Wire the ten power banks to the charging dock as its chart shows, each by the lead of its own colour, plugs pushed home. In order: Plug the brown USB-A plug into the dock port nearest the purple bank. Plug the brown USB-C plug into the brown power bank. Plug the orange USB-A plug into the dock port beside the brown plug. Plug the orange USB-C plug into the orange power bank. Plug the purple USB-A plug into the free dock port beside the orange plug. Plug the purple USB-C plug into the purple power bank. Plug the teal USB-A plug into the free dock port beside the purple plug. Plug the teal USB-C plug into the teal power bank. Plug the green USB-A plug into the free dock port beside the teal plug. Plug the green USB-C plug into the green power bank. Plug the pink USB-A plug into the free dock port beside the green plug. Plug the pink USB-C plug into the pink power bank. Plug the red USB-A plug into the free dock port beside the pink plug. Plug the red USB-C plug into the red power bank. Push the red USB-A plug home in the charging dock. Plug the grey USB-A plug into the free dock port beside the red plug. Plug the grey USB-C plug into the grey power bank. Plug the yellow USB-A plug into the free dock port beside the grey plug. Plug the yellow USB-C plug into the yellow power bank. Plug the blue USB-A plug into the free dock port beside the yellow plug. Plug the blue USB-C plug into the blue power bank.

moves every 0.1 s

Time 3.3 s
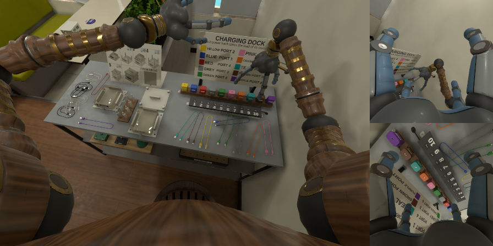C561 R598655403500600499400500501196t500390679i609500679m500609679r391500679e624622309 L516565402584501554497400506195t500610679i610500679m500390679r390500679e359568325 E501561

L483513515492485505500e502501502
L483516511492487506500e502499502
L484518507492489507500e502497502
L485519503491490508500e501498502
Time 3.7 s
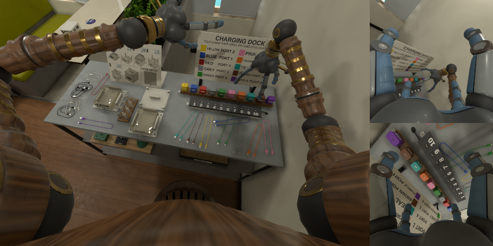C561 R598655403500600499400500501196t500390679i609500679m500609679r391500679e624622309 L508573408572515568503402518195t500610679i610500679m500390679r390500679e359568325 E501561

L485520500491492509500e502498502
L486520498492493509500e501496502
L487518496493494508500e501494502
L489517495493495507500e501496502
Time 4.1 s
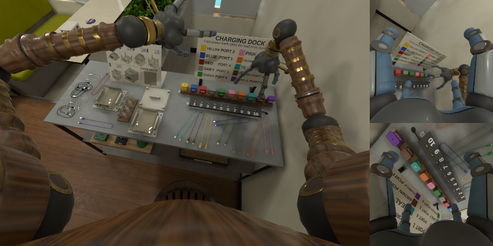C561 R598655403500600499400500501196t500390679i609500679m500609679r391500679e624622309 L502582408561532572512406531195t500610679i610500679m500390679r390500679e359567325 E501561

L490514495494496507500e501498502
L492512494495498506500e502496502
L493510494496498505500e502496502
L495507495497498504500e501498502
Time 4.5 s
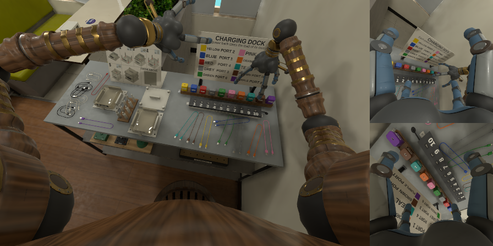C561 R598655403500600499400500501196t500390679i609500679m500609679r391500679e624622309 L497589406555543572519410539195t500610679i610500679m500390679r390500679e359566325 E501561

L497504496498499503500e501497502
L498502497e503500502
hold
L499500499499500500500
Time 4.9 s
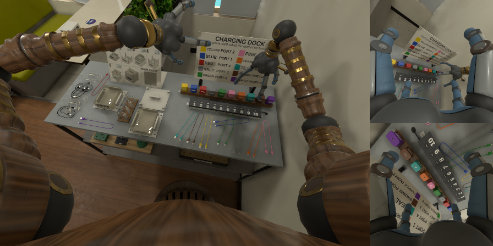C561 R598655403500600499400500501196t500390679i609500679m500609679r391500679e624622309 L497591406553545572521411540195t500610679i610500679m500390679r390500679e360567325 E501561

hold
hold
E500495
E498483
E497471
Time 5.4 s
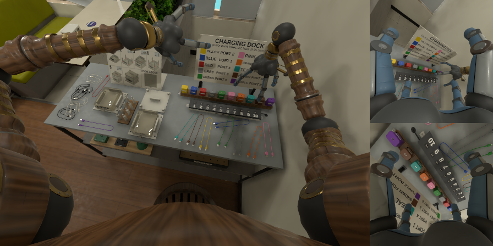C560 R598656402500600499400500501196t500390679i609500679m500609679r391500679e624623308 L497591406553545571521411541195t500610679i610500679m500390679r390500679e360567325 E501560

E497472
L500499498
hold
hold
